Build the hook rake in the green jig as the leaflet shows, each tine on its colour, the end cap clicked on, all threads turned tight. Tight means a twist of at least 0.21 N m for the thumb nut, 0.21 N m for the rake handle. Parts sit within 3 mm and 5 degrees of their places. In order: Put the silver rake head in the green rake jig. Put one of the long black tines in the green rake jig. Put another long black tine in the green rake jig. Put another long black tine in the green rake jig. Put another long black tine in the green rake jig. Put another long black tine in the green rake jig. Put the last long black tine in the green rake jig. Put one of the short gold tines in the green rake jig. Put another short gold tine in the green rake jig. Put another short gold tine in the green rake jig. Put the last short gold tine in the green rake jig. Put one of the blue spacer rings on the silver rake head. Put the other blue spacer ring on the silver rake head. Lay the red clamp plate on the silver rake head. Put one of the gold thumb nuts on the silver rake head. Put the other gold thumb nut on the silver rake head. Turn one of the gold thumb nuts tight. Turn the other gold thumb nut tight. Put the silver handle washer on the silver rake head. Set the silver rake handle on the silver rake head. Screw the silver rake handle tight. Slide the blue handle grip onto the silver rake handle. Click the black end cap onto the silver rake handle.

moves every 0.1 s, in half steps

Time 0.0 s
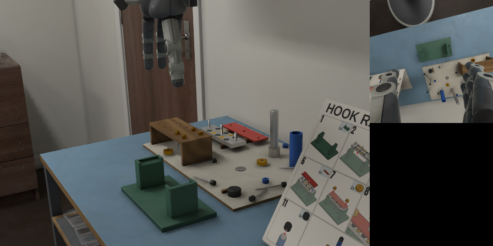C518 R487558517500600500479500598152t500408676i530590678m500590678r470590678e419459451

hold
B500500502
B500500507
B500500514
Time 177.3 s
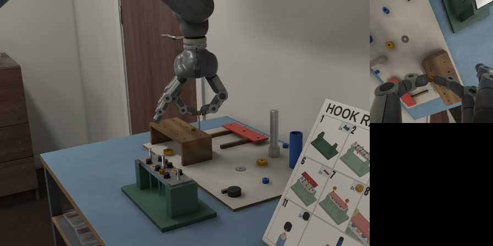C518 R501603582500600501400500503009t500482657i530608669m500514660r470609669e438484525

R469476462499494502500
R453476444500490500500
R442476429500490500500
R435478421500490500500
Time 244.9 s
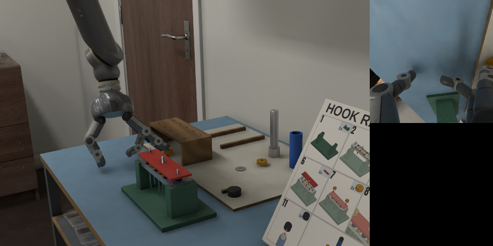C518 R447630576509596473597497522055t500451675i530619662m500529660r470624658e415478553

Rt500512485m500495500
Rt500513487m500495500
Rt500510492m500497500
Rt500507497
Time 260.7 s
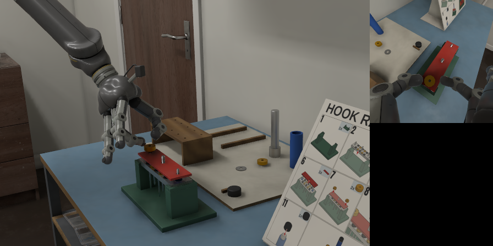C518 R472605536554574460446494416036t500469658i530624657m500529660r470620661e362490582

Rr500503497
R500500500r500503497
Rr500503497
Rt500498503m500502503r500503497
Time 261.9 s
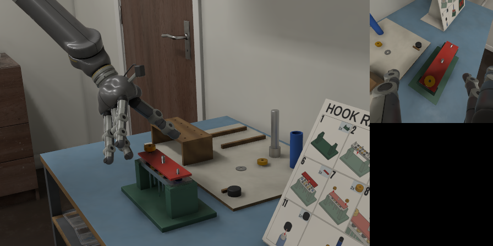C518 R472605536554574460446494416152t500408677i530625657m500590679r470618663e361491583

R507494504501496506500t500507499m500492499r500507494
R524482509501490514500t500511499m500488499
R550482518502486523500t500510499
R577494529503482528500t500509499m500489499e604460459
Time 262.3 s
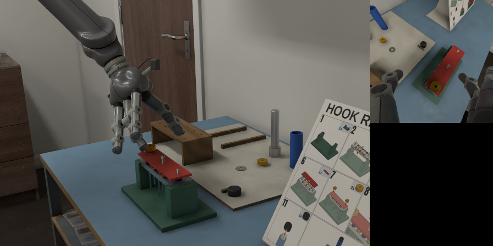C518 R480602540548580465454488412136t500419676i530625657m500578678r470624657e371483577

R593506538503478531500t500508499m500488500e616484469
R599514540504476529500t500507500m500487501e617502474
R598520539508476528500t500507500m500487500e614518477
R593526538508476528500t500507500m500488500e613524469
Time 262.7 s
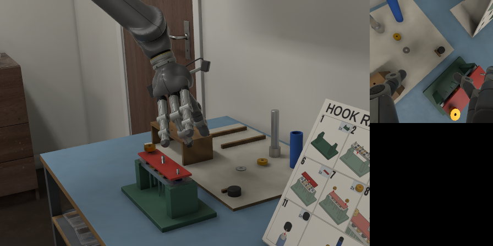C518 R501607548534591474474482405113t500427676i530625657m500563678r470625657e396484572

R592530539510476526500t500507500m500489500
R595532539511476525500t500508500m500488500
R592534536511476525500t500509500m500488500
R587534535512476523500t500509500m500488500
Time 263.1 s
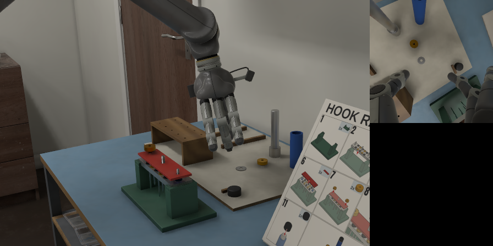C518 R521614557519597484495485401090t500436676i530625657m500549678r470625657e421493564

R581534533512476520500t500510500m500488500
R572532528512478517500t500510500m500488500
R564532526513480516500t500510500m500488500
R558530524511482515500t500509500m500489500
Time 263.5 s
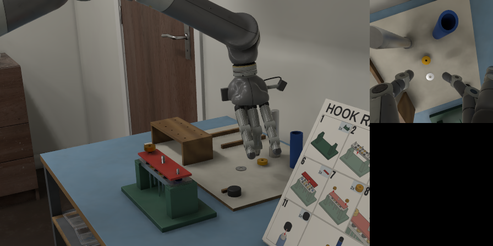C518 R535620563508599493511492401069t500445676i530625657m500537678r470625657e440510554

R547530518511482515500t500511500m500495500
R533528514511484512500t500511500m500496500
R516516508508492506500t500512500
Rt500512500
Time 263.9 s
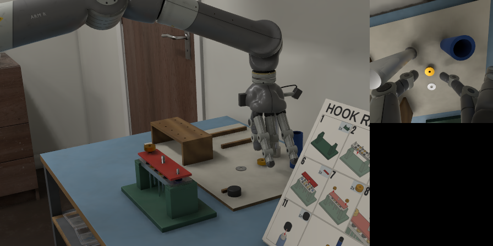C518 R542625566499600500522500402049t500458676i530625657m500530678r470625657e450526546

hold
Rt500507498i500498502m500488497r500498501
Rt500505499i500499500m500499500r500500499
Rt500508498i500499501m500491498r500499501
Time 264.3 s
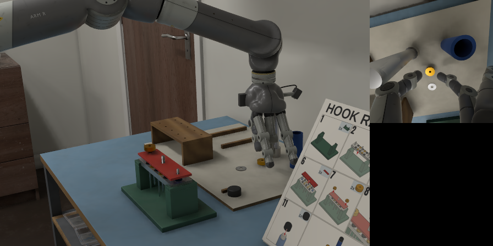C518 R542625566500600500522500402035t500466675i530623659m500525677r470623658e450526546

Rt500503500i500501499m500506501r500502499
Rt500501501i500504496
Ri500503497
Rm500503501
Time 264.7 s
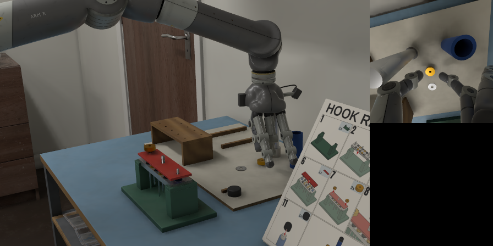C518 R542625566500600500522500402038t500468676i530622659m500529678r470623658e450525546

Ri500504497
Rr500502498
R500508500i500502498
R497522500
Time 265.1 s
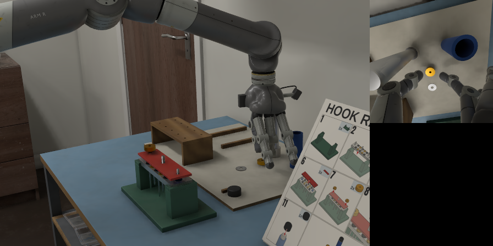C518 R542626566500600500522500402039t500468676i530625657m500530678r470623659e450526546

R496532502
R497530503
R499518502
R500506500
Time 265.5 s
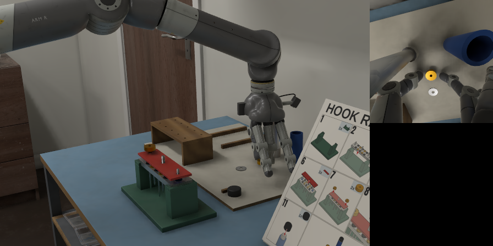C518 R542631567500600500522500402038t500468676i530625657m500530678r470623659e451529546

hold
hold
Rt500506500m500495500r500502498
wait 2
Rt500506500m500495500
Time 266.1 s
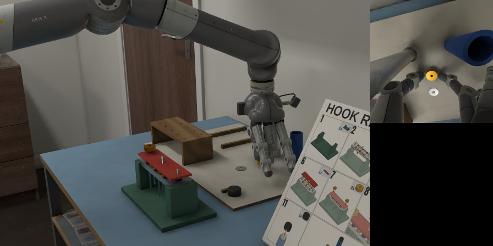C518 R542631567500600500522500402032t500471676i530625657m500526678r470622659e451529546

Rt500506500m500495500
R501506496498500499500t500506500m500495500
Rt500506500m500495500
Rt500503499m500497499
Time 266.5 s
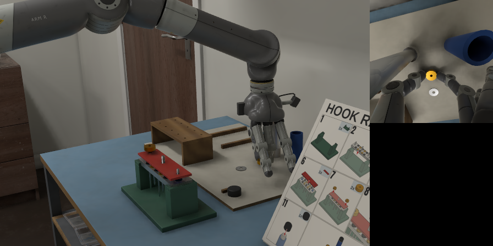C518 R542630567500600501522501402025t500475677i530625657m500523678r470622659e451528546

Rt500505498i500495504m500493497r500500499
Rt500506497i500493506m500491496r500495504
Ri500493506r500492507
Rt500507498i500492506m500492498r500493506
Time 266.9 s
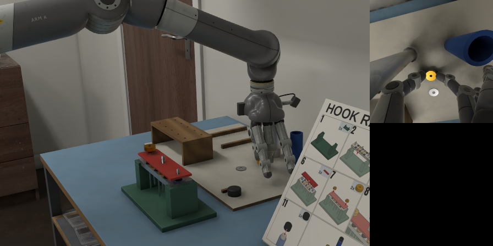C518 R542631567500600501522501402022t500475676i530620661m500521677r470617664e451528546

Ri500492506r500495504
Ri500492506r500495503
Ri500492505
R501500496i500492505r500498501
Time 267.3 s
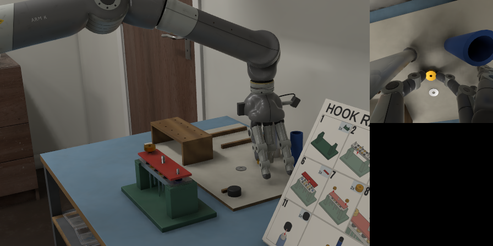C518 R542631567500600501522501402022t500475676i530610668m500521678r470608670e451528546

R501488496i500492505r500495503
R500478497i500492505r500493504
R499472502500496500500
R495476496500486500500
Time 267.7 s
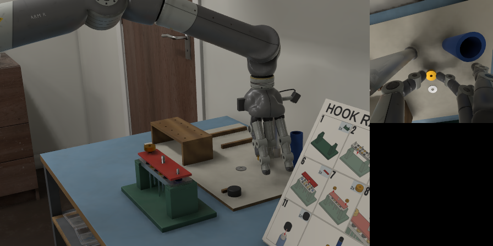C518 R542627567500600500523500403022t500476676i530601674m500521678r470603673e450526546

R493480489499468502500m500491497r500496502
R484478482499450502500
R474476471500434500500
R468472463500426500500r500497501
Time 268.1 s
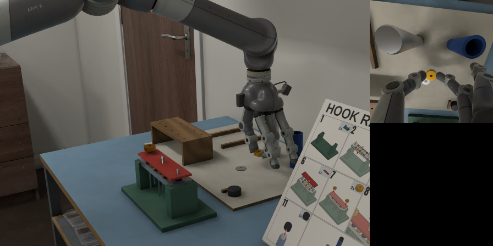C518 R539623564500600500550500413022t500476676i530599675m500521678r470599675e448516545

R463472457500424500500
R462474455499424502500
R462472455499424502500r500497501
R462472455499424502500
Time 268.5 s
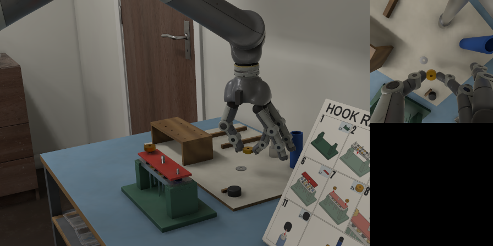C518 R531617554501600500590500456022t500476676i530599675m500521678r470597675e444500538

R460474451499424502500
R460474451499424502500
R460474451499424502500
R458476453499424502500
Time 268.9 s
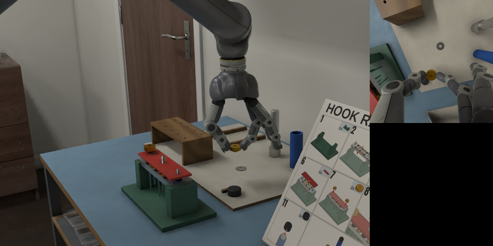C518 R522611544501600500599499514022t500476676i530599675m500521678r470595676e440487528

R458476453499424502500
R460476451499426502500
R458476450499426502500
R458478450499424502500
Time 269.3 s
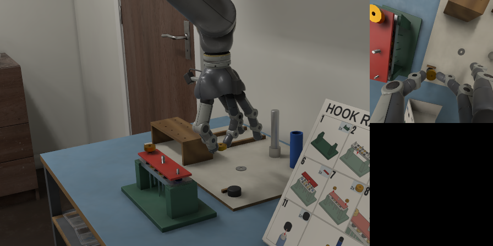C518 R513606533501600500574500567022t500476676i530599675m500521678r470595676e434476517

R460480451499424502500
R460480451500424503500
R458482453499424502500
R457484452499424502500
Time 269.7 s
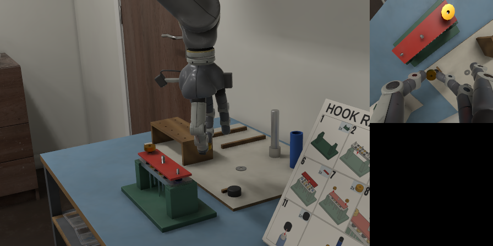C518 R502601521501600500517500599022t500476676i530599675m500521678r470595676e427469506

R458484453497424503500
R461486453499424502500
R463492454499424502500
R465498458499426502500
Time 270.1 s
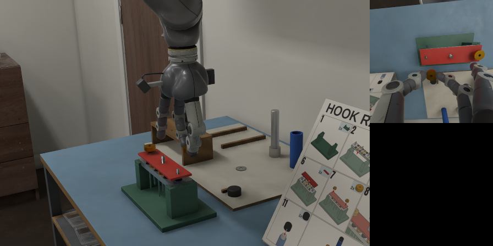C518 R493598511501600499459501591022t500476676i530599675m500521678r470595676e420464497

R470506465499430502500
R478514474500440503500
R489520485500460503500
R497520495500478500500
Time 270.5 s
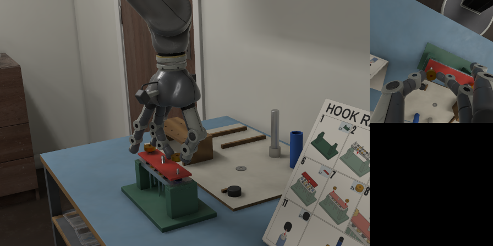C518 R488600505500600499425501566022t500476676i530599675m500521678r470595676e419463491

hold
hold
hold
hold
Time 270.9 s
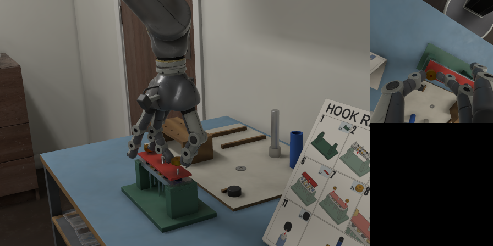C518 R488602505500600499421501561022t500476676i530599675m500521678r470595676e419464491

R500508500
R498514499500500503500
R500514497
R500512497
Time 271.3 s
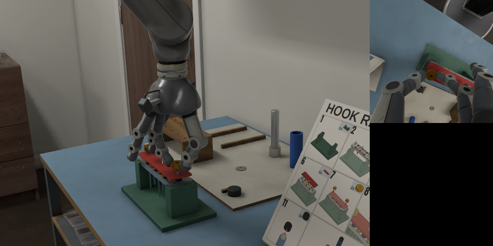C518 R488605504499600499421500561022t500476676i530599675m500521678r470595676e421465490

R498510499
R500510500
hold
hold
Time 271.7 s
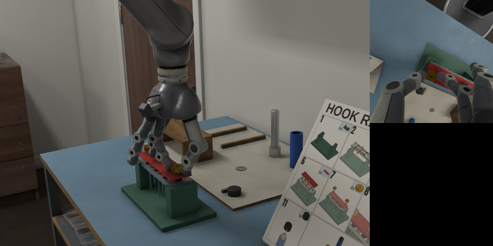C518 R488606504499600499421500561022t500476676i530599675m500521678r470595676e422466490

hold
hold
R500500500498524499500t500508498i500500499m500487495r500501500
R500500500498552499500t500509497m500485494
R500500500501580498500i500499500
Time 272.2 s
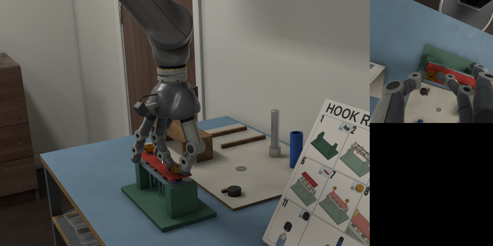C518 R488606504499600499434501575021t500476676i530598675m500521678r470595676e422465492

R501500498501598498500t500509497i500496502r500499500
R501500498498606499500i500496502
R501500498498608499500
R501500498500608500500
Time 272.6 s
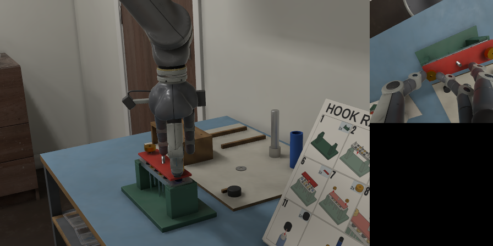C518 R488607504500600499508501600021t500477676i530595676m500521678r470594676e422465499

R501500498500608500500
R500500497498608499500
R500500497498608499500
R501500496501608498500
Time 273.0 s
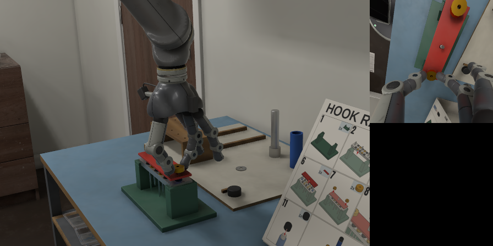C518 R488607504500600499573501569021t500477676i530595676m500521678r470594676e422465506

R499500494501606498500
R498500496498606499500
R498500496498608499500
R498500496500608500500
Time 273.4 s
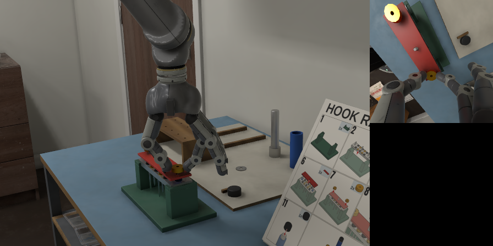C518 R488607504500600499598499482021t500477676i530595676m500521678r470594676e421465514

R498500496500608500500
R498500496500608500500
R495500496500608500500
R495500496498606499500
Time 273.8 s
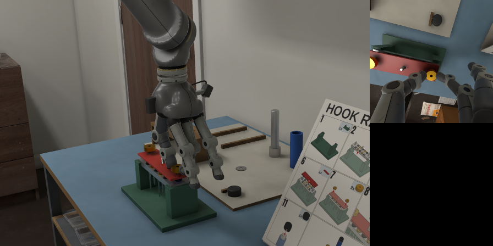C518 R489606504500600500553500415021t500477676i530595676m500521678r470594676e421467522

R495500496498606499500
R494500498500608500500e500518554
R496500499500608500500
R497502500499608502500
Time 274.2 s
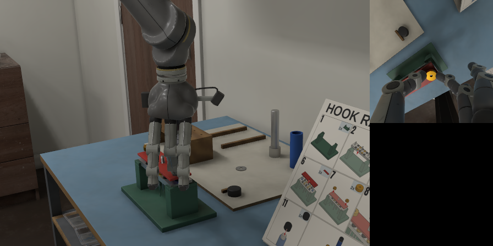C518 R488606504500600500473500404021t500477676i530595676m500521678r470594676e421470533

R496502499499608502500
R496500499498606499500
R494500501498608499500
R496500502500608500500
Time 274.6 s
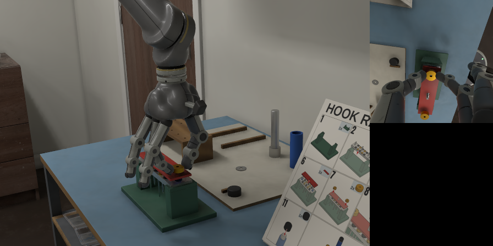C518 R488606504500600499416500446021t500476676i530595676m500520678r470594676e421477545

R497500500500602500500
R497500500499582502500
R499500502499558502500
R500500500500530500500
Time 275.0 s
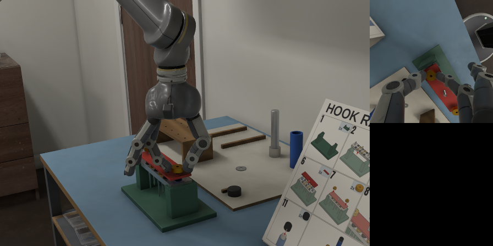C518 R488607504500600499402500518021t500476676i530595676m500520678r470594676e421484555

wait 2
Rt500507498m500489496
Rt500502499m500496499
Rt500499500m500501500
Rt500498500m500502500
Rt500497500m500503500
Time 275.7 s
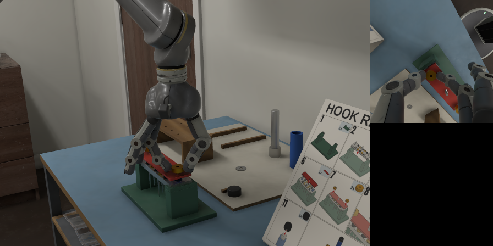C518 R488606504500600499402500521025t500474676i530595676m500522678r470594676e421485555

Rt500496500m500504500
Rt500495500i500514492m500505500r500514493
Rt500497500i500517491r500517491
Ri500520488r500517490
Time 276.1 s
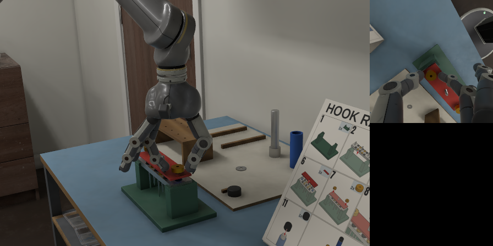C518 R488606504500600499402500521033t500470676i530605671m500527678r470605671e421485555

Ri500516489r500516489
Ri500513490r500514490
Rr500511492
R498498499i500505496r500506495
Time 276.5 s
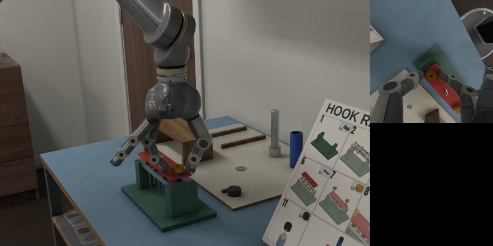C518 R488606504500600499402500521034t500470676i530623659m500528678r470623658e421485555

R498490499i500502498
R500482500500498500500
R500482500500478500500r500502498
R500484500502452501500i500503497
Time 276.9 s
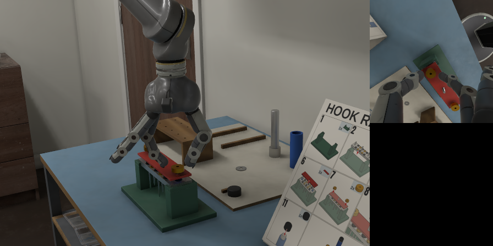C518 R488603504500600499400500509034t500470676i530622660m500528678r470623659e420482554

R501490498502422501500
R500496500500398500500
R500500500500388500500
R500500500499386502500
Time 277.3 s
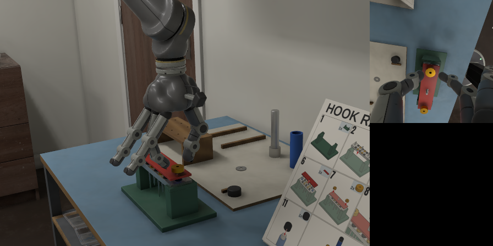C518 R488602504500600499423499436034t500470676i530622659m500528678r470623659e419474543

R501500498499388502500
R500500500502388501500
R499500502502388501500
R500498500502388501500
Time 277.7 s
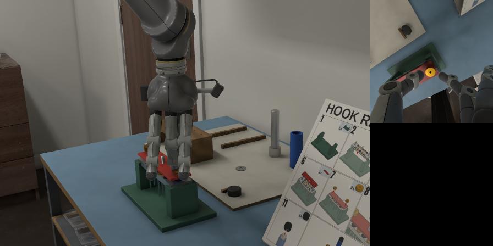C518 R488603504500600499500499400034t500470676i530622659m500528678r470623659e419468532

R500498500502388501500
R500500500502388501500
R498500499500388500500
R498500499500388500500
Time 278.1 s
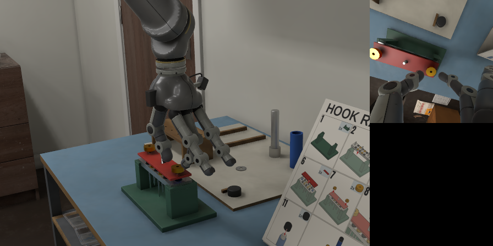C518 R488603504500600499577499436034t500470676i530622659m500528678r470623659e419465521

R500498500502388501500
R500500500500388503500
R500500500499386502500
R500500500500388500500
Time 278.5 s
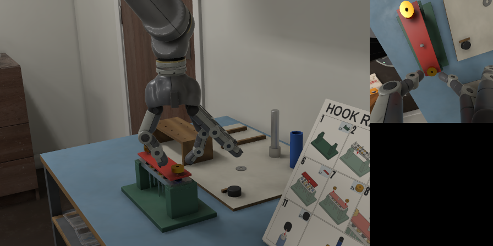C518 R488603504500600499600500508034t500470676i530622659m500528678r470623659e419463513

R500498500502388501500
R500500500502388501500
R500500500502390501500
R498500499499392502500
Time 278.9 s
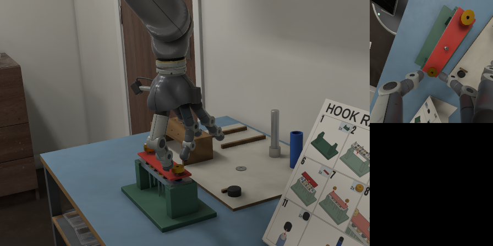C518 R488602504500600499549501587034t500470676i530622659m500528678r470623659e419463505

R501502498500390500500
R500504500502392501500
R500510500500410500500
R500518500500438500500
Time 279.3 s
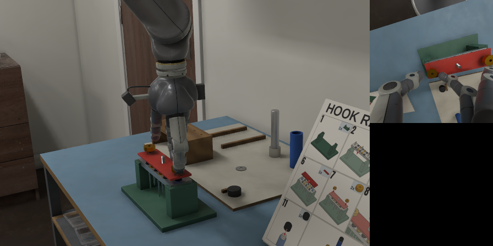C518 R488604504500600499477501597034t500470676i530622659m500528678r470623659e420463498

R499520502500466500500
R500516500
R500508500500500500500
hold
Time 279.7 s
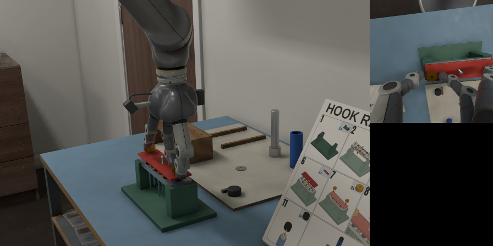C518 R488607504500600499468501595034t500470676i530622659m500528678r470623659e422465497

hold
hold
Rt500505500i500502498m500495500r500502498
R499500502
Rt500505500
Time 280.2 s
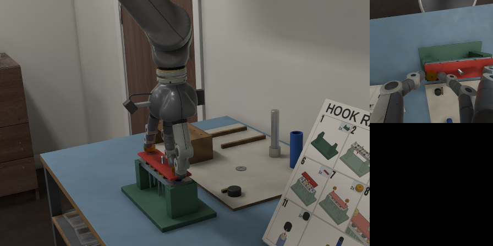C518 R488607504500600499468501595029t500473676i530622660m500525678r470622659e422465497

R500500500500502500500t500505500i500503497m500495500
Rt500505500m500500499
R500500500500506500500t500502499m500497499
R500500500500526500500t500505498i500501499m500491497r500500499
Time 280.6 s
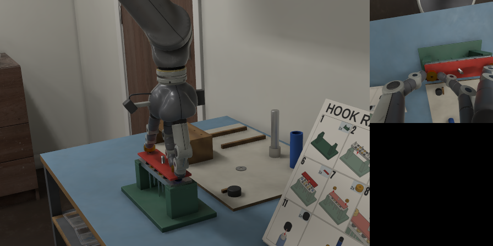C518 R488607504500600499474501596025t500476676i530621661m500524678r470622659e422465497

R500500500500550500500t500508497i500497502m500485495r500496503
R500500500500578500500t500509497i500493505m500484495r500492506
R500500500500598500500i500493505r500493505
R501498498498606499500i500496503m500485495r500496503
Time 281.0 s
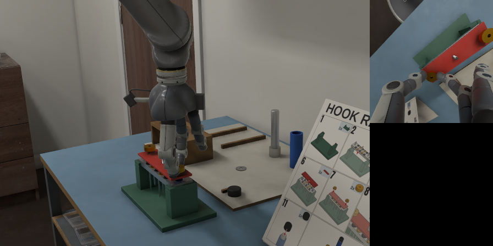C518 R488607505499600500536501593022t500477675i530609670m500522678r470608670e422465502

R501498498498608499500i500499501r500499501
R500500497498608499500
R501500496500608500500i500501499r500501499
R499498494500608500500
